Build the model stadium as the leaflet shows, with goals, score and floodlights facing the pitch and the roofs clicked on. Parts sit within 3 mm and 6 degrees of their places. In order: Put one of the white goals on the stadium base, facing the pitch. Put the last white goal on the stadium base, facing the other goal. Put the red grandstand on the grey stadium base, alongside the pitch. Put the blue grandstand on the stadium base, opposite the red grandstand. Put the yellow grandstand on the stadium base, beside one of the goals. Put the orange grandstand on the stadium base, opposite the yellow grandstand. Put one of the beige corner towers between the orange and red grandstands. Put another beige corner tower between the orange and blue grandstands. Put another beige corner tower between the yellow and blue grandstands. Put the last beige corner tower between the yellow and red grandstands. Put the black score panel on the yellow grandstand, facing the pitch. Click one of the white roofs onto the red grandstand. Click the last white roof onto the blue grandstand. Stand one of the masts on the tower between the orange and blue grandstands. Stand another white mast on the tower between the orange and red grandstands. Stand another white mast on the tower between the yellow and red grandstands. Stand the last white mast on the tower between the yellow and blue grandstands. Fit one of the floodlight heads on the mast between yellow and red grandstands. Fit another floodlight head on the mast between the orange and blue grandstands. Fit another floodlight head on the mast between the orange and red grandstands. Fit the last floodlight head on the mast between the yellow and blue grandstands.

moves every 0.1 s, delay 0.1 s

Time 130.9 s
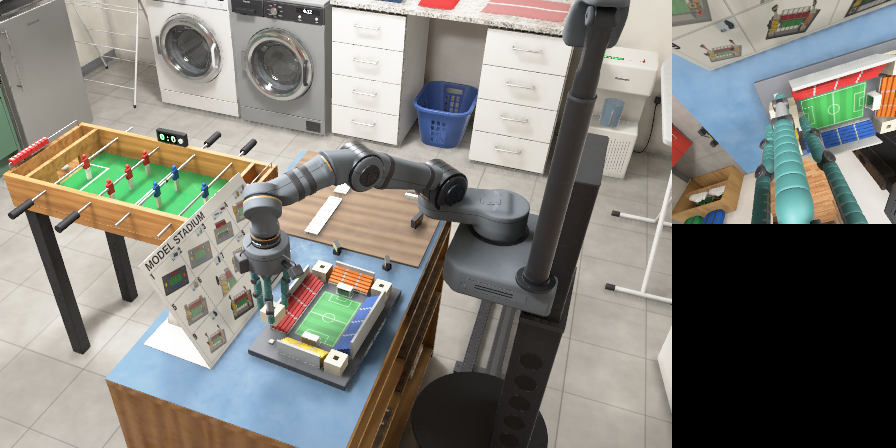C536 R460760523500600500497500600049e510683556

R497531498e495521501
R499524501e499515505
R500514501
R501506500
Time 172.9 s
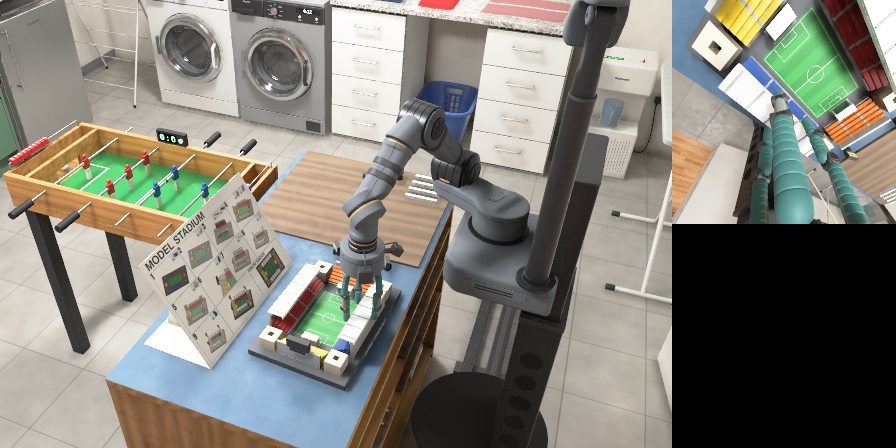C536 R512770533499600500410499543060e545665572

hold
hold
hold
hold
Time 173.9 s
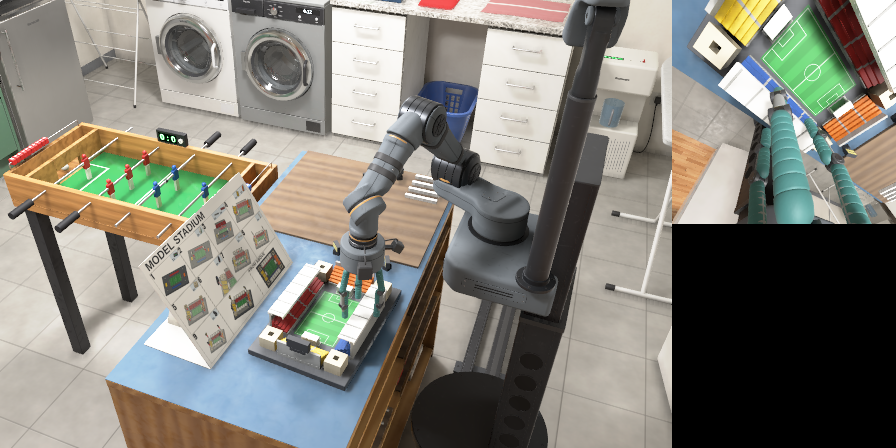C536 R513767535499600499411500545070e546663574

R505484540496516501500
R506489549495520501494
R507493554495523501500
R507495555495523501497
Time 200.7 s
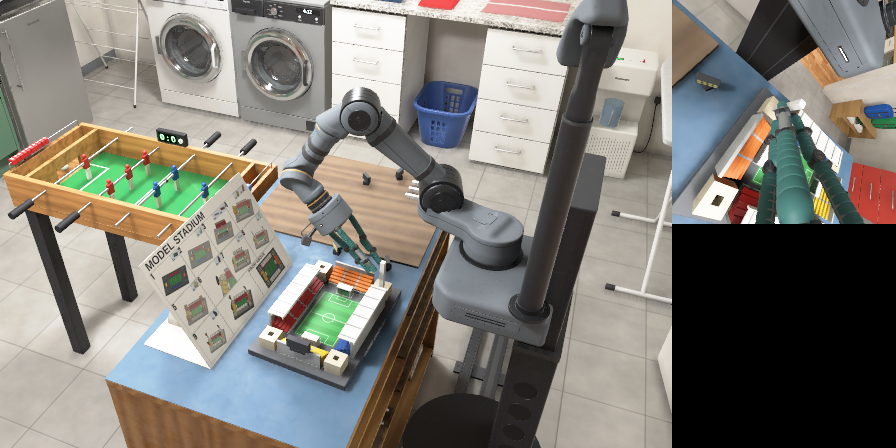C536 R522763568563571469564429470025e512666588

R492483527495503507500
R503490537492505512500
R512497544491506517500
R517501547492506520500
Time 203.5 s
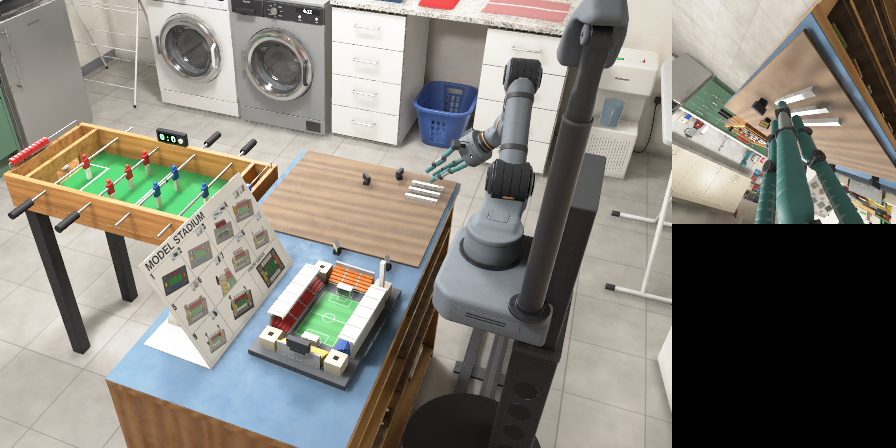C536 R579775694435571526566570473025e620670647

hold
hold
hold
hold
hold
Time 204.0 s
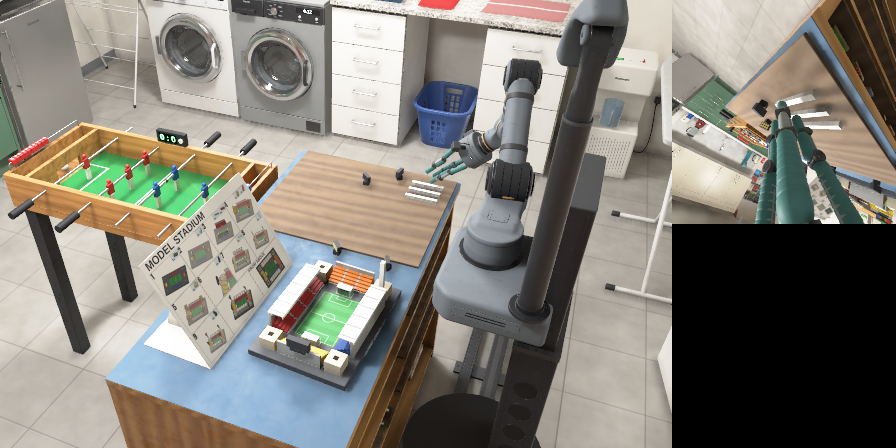C536 R579776694435571527565571473025e621671648

R500502500
R500505500
R501509500
R501512500
R501513500
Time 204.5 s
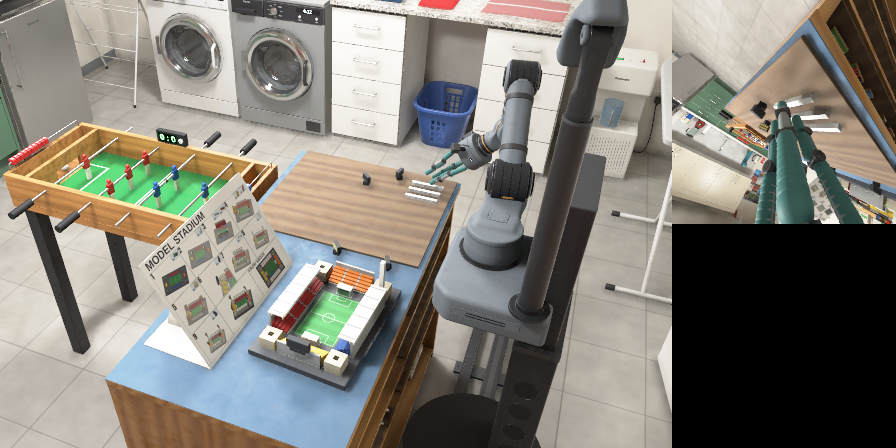C536 R579778694434571527565571473025e621673649

R500512500
R500509500
R500506500
R500503500
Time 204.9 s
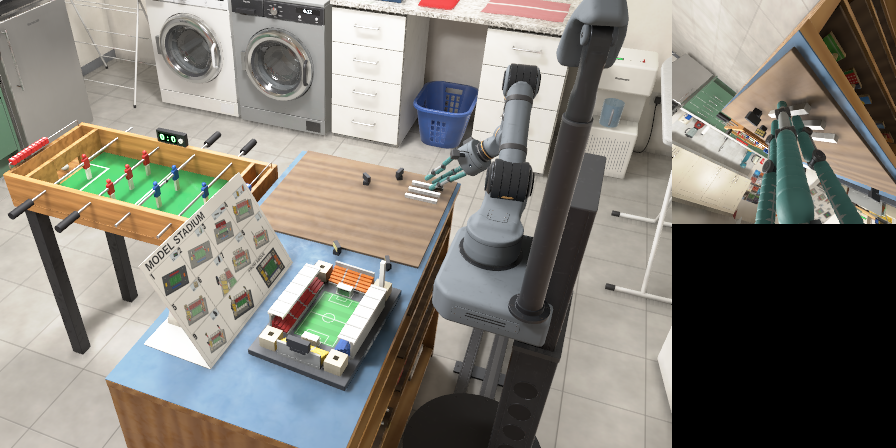C536 R579783694434570527565571473025e622677652

hold
hold
R500502500500500499484
hold
hold
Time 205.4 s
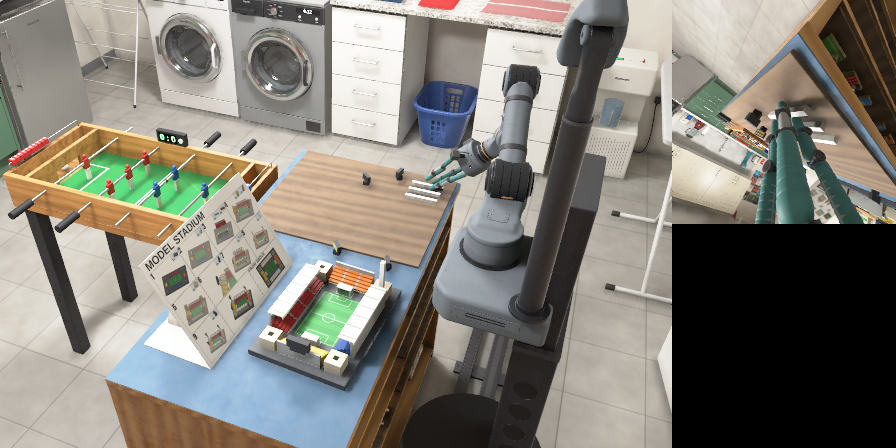C536 R579783694435570527565571473024e622677652

hold
hold
hold
hold
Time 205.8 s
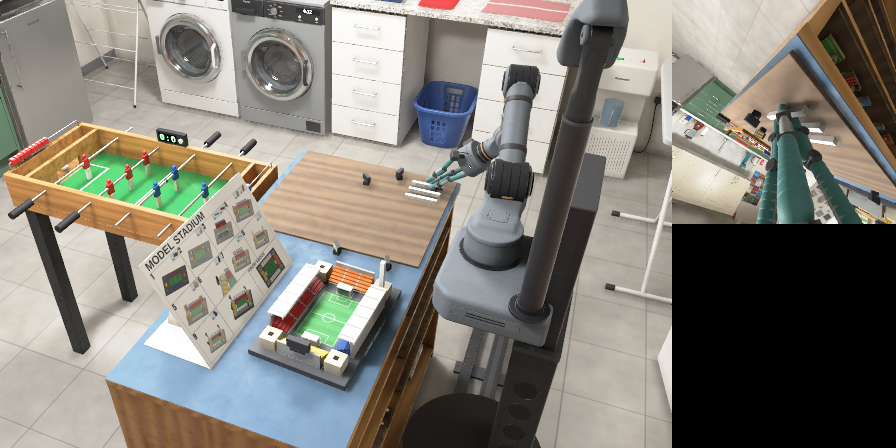C536 R579784694435571527566571473014e621677652

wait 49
R498495499499500501500
R494489497497501501500
R484483493493502502500
R472480489488504504500
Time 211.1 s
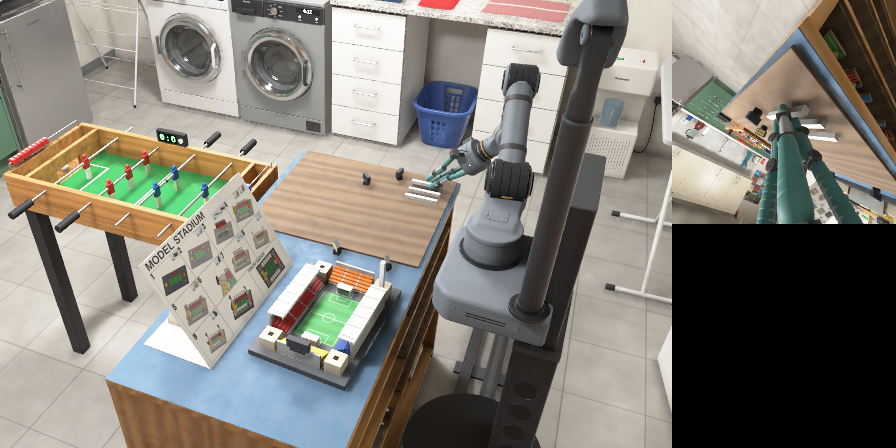C536 R578781694434571526565571472014e621675651

R461481484482507505500
R454484479478508505500
R452486476477508504500
R452487475477509504500
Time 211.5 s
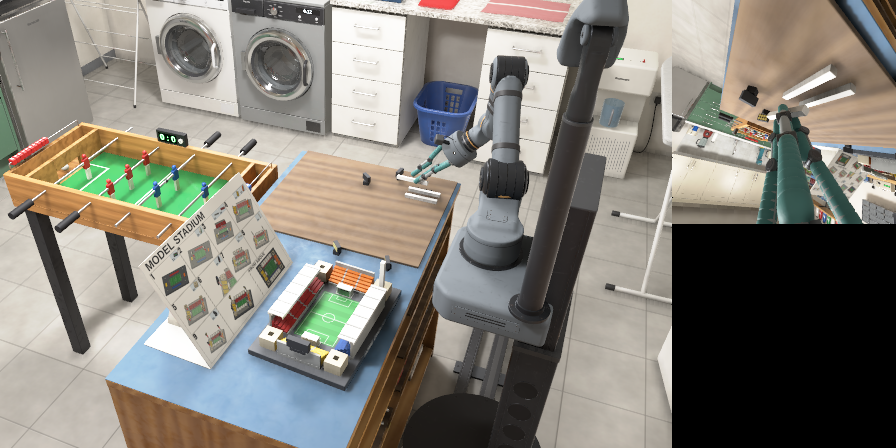C536 R563774687432572515557565449014e609668648

R454488473476509503500
R455489471476509501500
R457489468476509499500
R459489465476509498500
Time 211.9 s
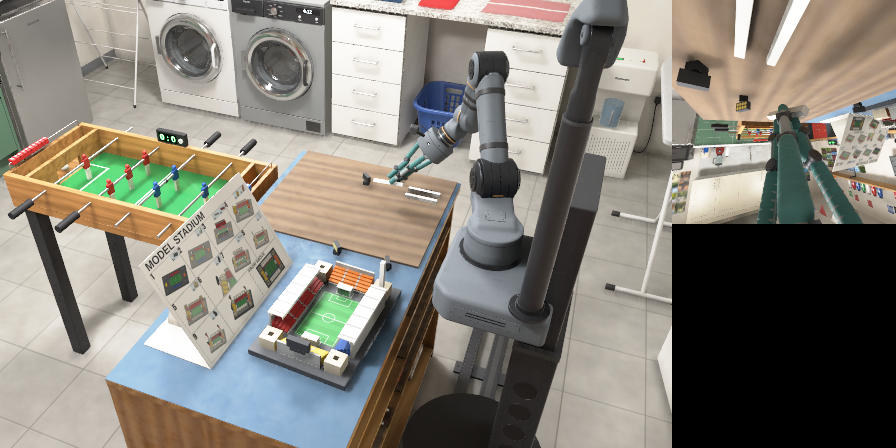C536 R543768676430572500546544423014e595665646

R461489464476509497500
R463490462476508496500
R465491459476508494500
R467491456477509492500
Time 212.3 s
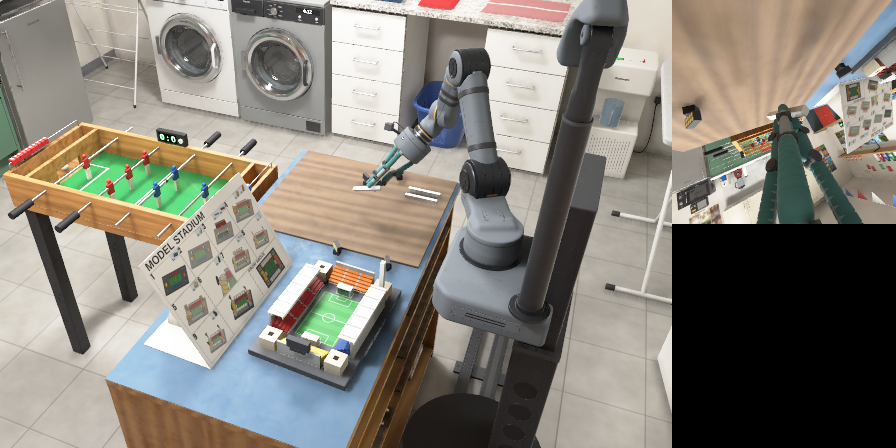C536 R525764661433572483536512407014e582661641

R469491454478509491500
R471492452478508490500
R474492451478507489500
R476493451479507488500e478496484
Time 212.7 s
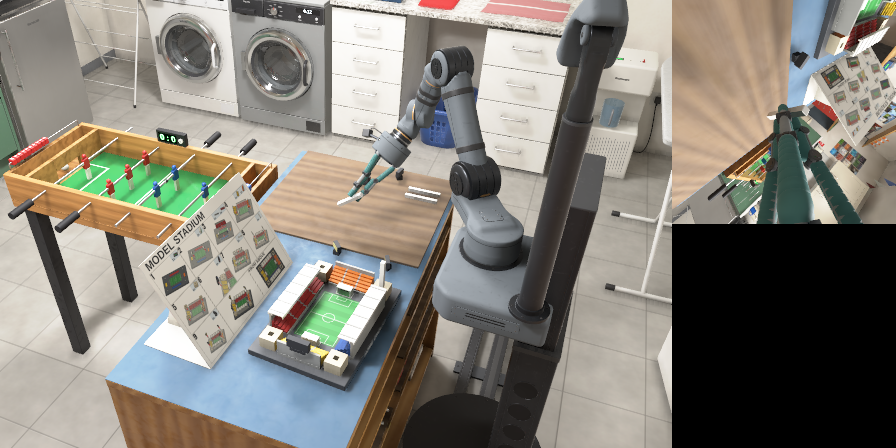C536 R512760641439572468522476405014e570658634

R478493449481507487500
R480493448482507486500
R481494448482507484500
R482495448483506483500
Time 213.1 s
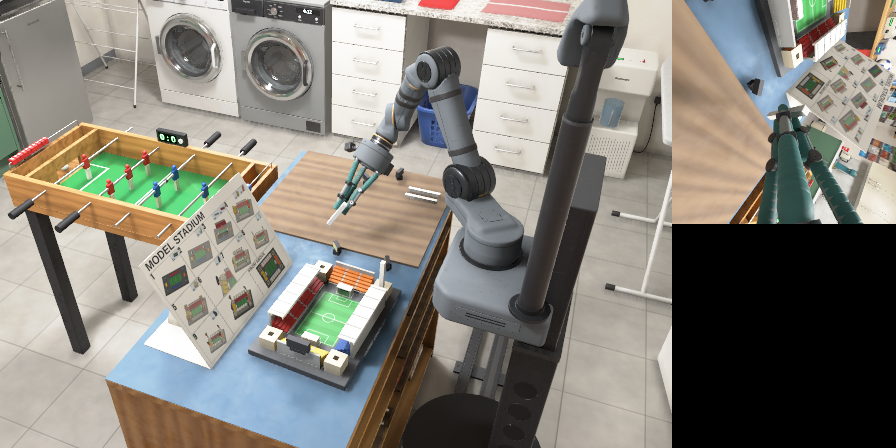C536 R502757619449572453505448415014e559656626

R483496447485506482500
R485497448486506482500
R488501456489505484500
R491504467492503487500
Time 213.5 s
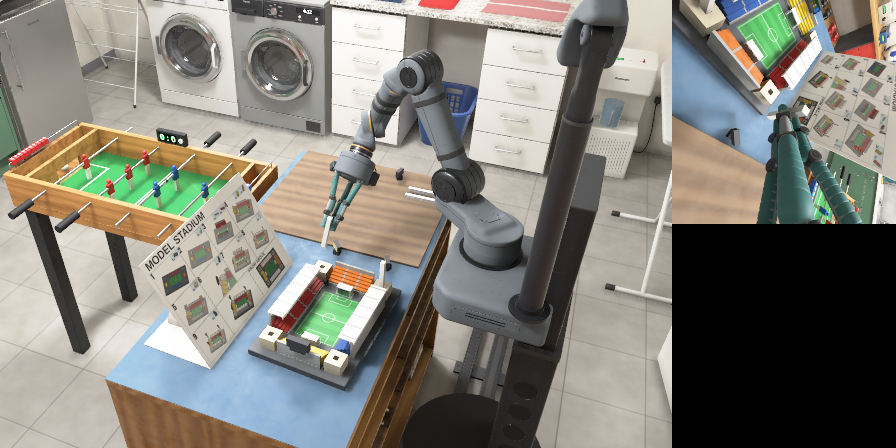C536 R494755597463571441481432430014e547655617

R494506481495502492500
R497506492
R500503498499501500500
hold
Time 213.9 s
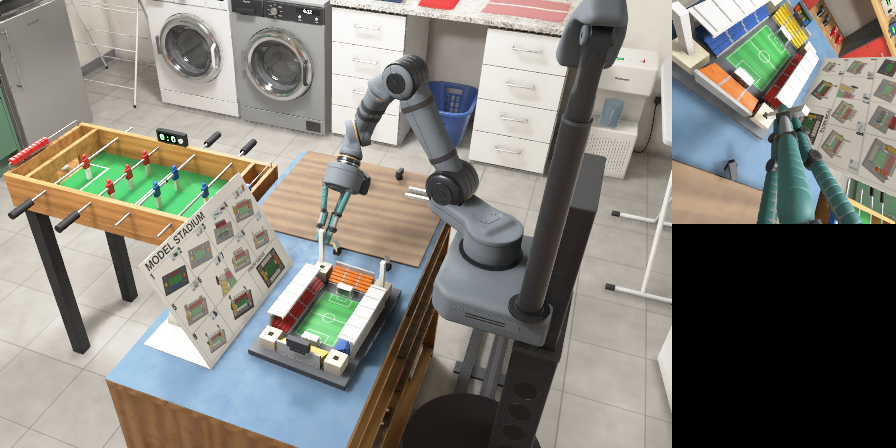C536 R491758587470571436470429436014e540656614

R500500501500500500500
hold
hold
hold
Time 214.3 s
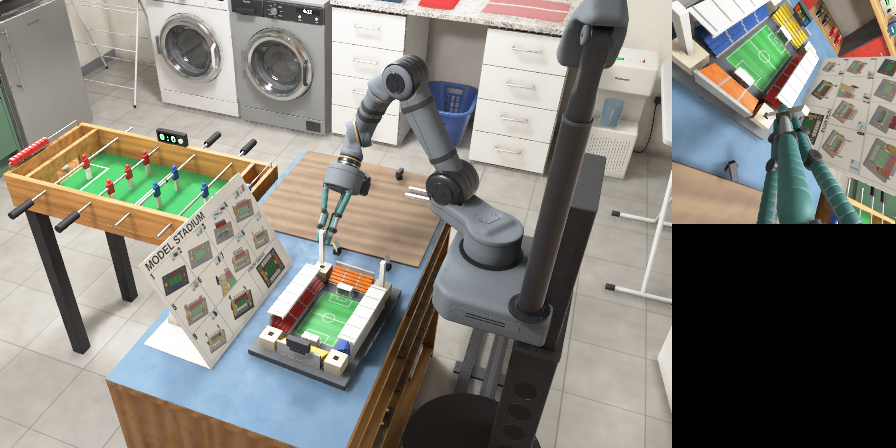C536 R491758587470571436469429436014e540657614

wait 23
R500501499
R500503499
R500505499
R500505499500499499500
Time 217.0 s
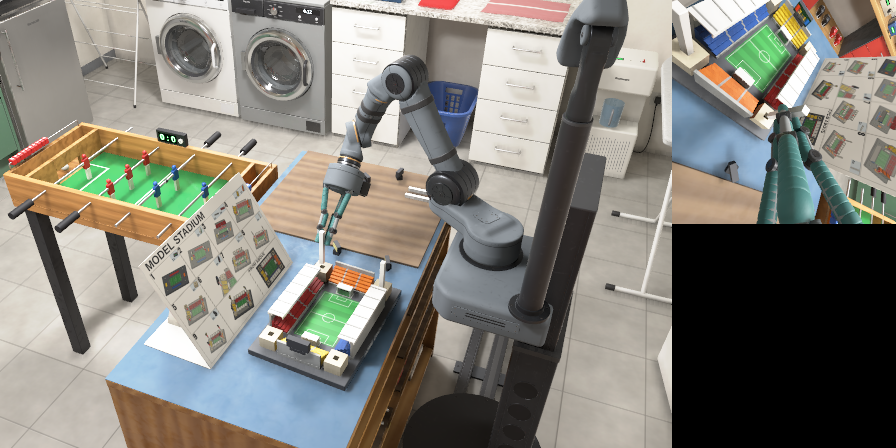C536 R491758587470571436470429436014e539657614

R500505500
R500506500
R500506500
R500505500
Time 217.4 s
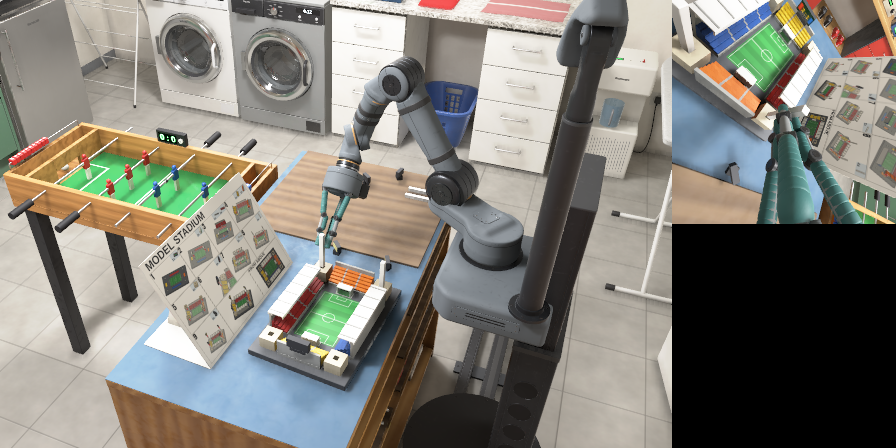C536 R491761586471571436470429436014e537658615

R501505500
R501505500
R500505500
R500506500
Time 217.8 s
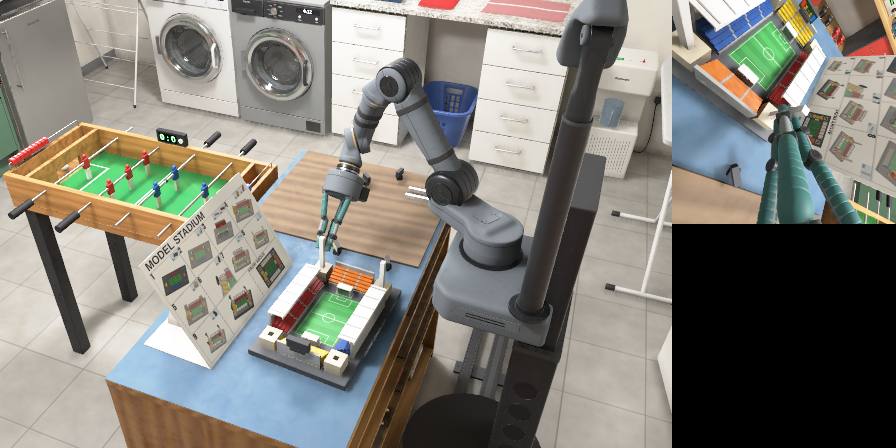C536 R492763586471571436470429436014e536659616

R500506500
R500505500
R500505500
R500505500
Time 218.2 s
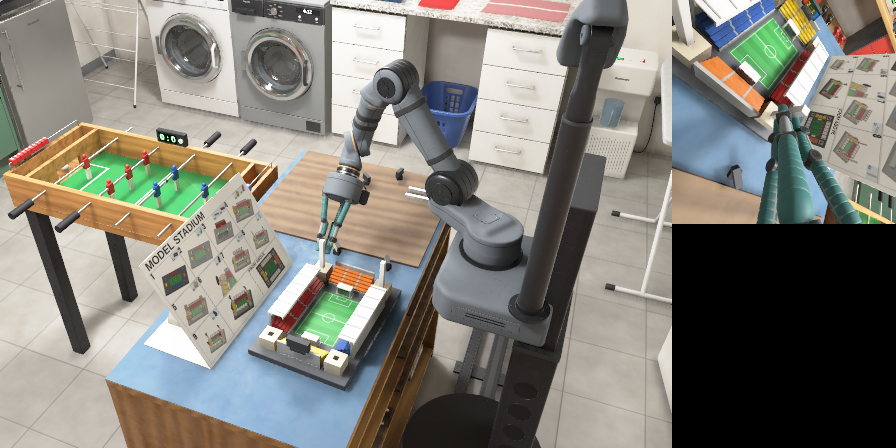C536 R492765586471571436470429436014e535661617

R500505500
R500504500
hold
R500501500
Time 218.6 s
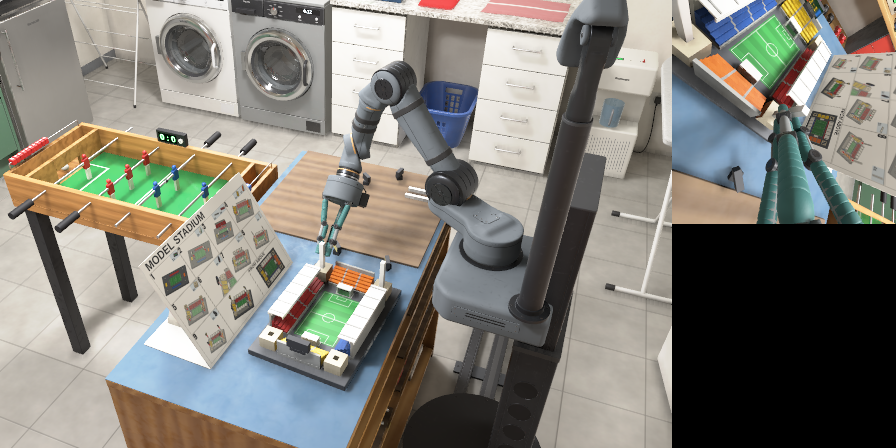C536 R492768586471571435470429436014e533662618

hold
hold
R500501500500500500515
R500501500500500500510
hold
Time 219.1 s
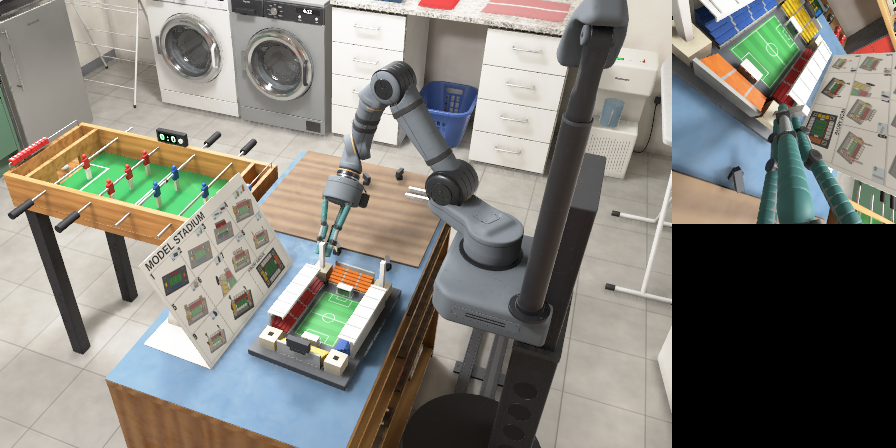C536 R492768586471570435470429436018e533662618

hold
hold
hold
R502496504
R505492510501500502500
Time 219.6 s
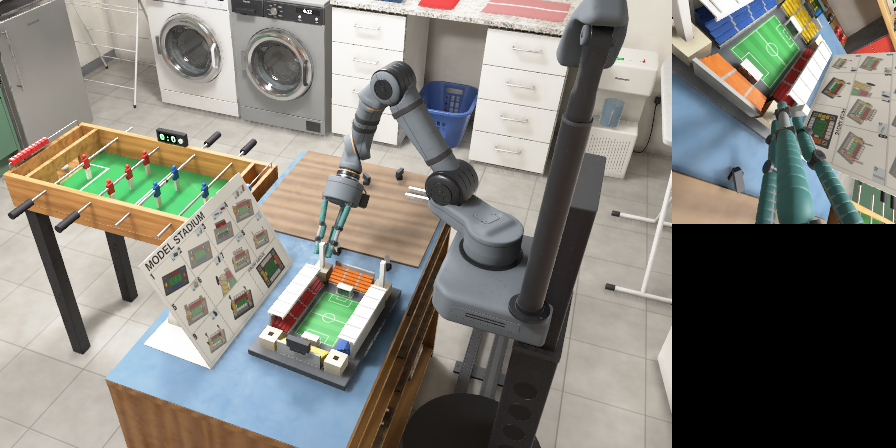C536 R492768586471571435470429436025e533662619

R511489519503499506500
R517488526506497510500
R523491531509495514500
R526496534512493518500
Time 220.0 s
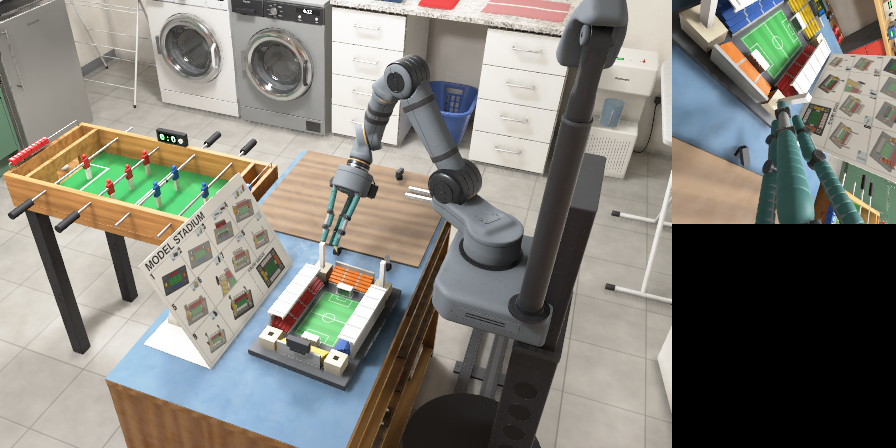C536 R497763595465571440479431431025e542659620

R527499535514493519500
R528501536516493518500
R528501535517492517500
R528501536518492516500
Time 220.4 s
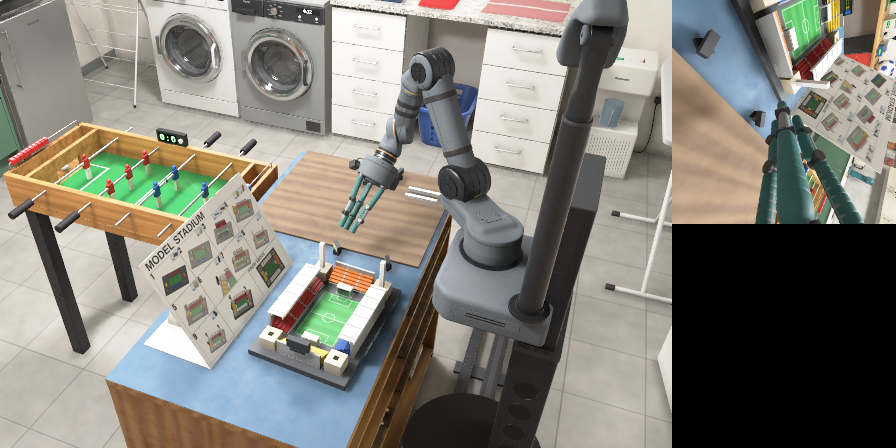C536 R509763610451572451504446416025e557656626

R529502536519491514500
R530503535520491513500
R531503535520491512500e537501511
R531503534520491511500
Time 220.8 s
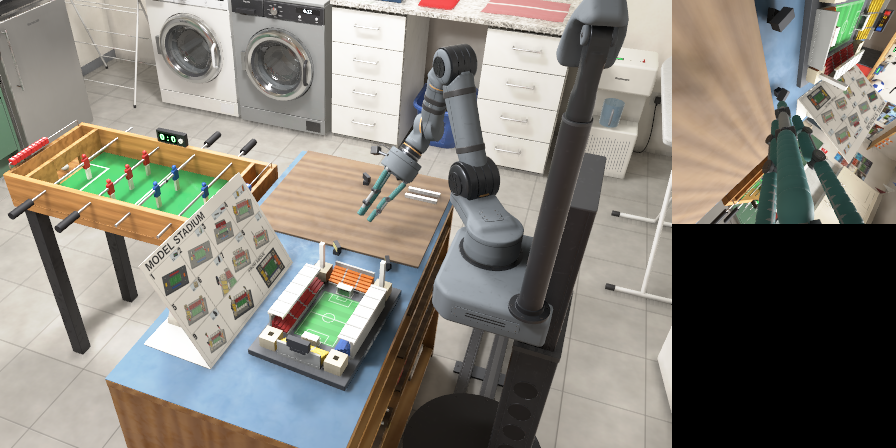C536 R522763626441572465525475406025e572655630

R532503534521491510500
R531504533522492509500
R531504532523491507500
R533504532524491506500
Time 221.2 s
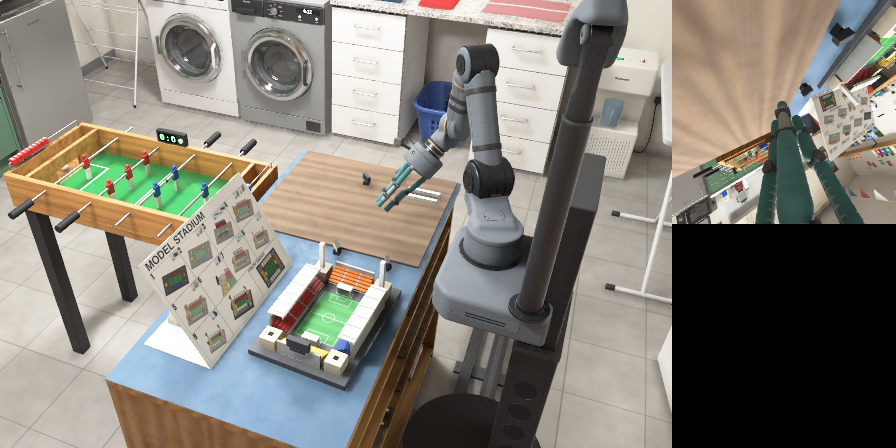C536 R536765640434572480538509408025e587656635

R533504532524491505500
R532505530523491504500
R532506529524491502500
R533506529524492501500
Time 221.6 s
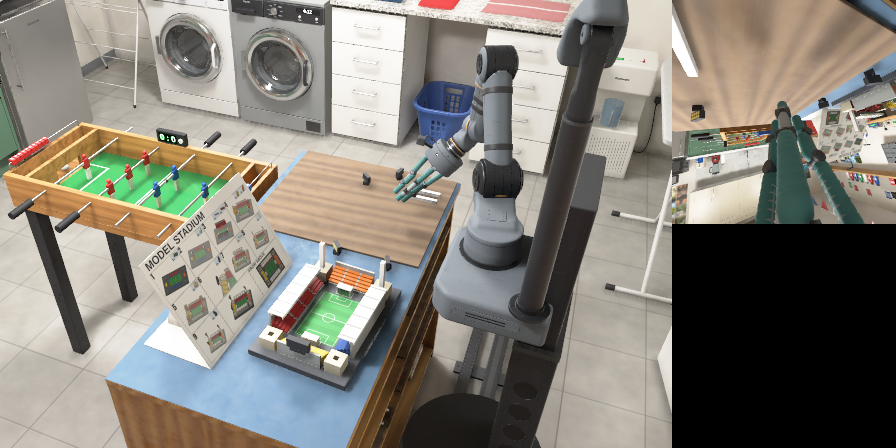C536 R550767653431572495548542423025e600658637

R533506528524492499500
R533506528524492498500
R532508527524492496500
R532509525523493495500
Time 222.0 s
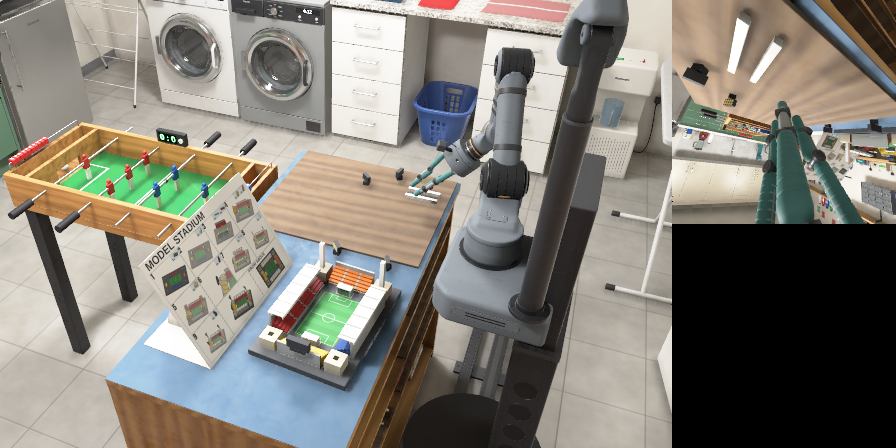C536 R564769665431571513557564449025e611660639

R527511521519494495500
R521512516515495495500
R512510510509497497500
R505507505504499498500
